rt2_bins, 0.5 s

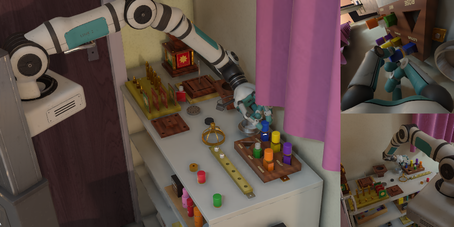R 608 -437 85, -25 -81 -53, 95 -12 -27, 20, tips 0 -21 150, -22 7 87, -9 -14 111, -10 13 147, -39 -13 146. Base. Camera -594 -1286 1115, 57 61 -55, 69 -72 -8

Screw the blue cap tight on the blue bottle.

0 129 129 128 128 127 109 247 128 135 121 128 128 128 128 128 128 128 128 128 128 128 128 128 128 128
